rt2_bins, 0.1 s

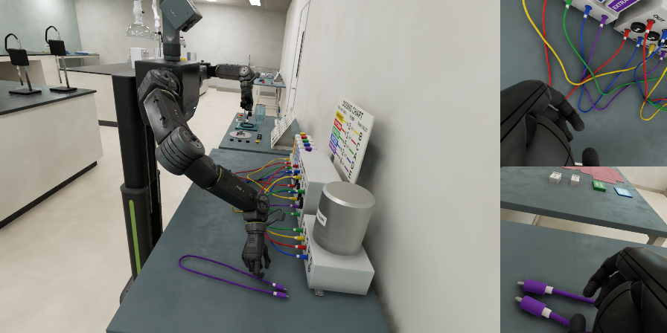R 472 -492 38, 42 -17 -89, -37 -93 0, 11, tips 14 23 90, 14 56 91, 5 37 62, -8 33 56, -18 33 50. L 327 245 366, -26 -91 -32, -43 -18 88, 11, tips 14 -23 91, 14 -56 92, 6 -37 62, -9 -33 55, -18 -33 50. Base. Camera 407 -1061 628, -2 91 -41, 99 6 9

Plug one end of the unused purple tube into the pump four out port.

0 130 127 127 128 128 128 220 128 128 128 128 128 128 128 128 128 128 128 128 128 128 128 128 128 128 128 128 128 218 128 128 128 128 128 128 128 128 128 128 128 128 128 128 128 128 128 128
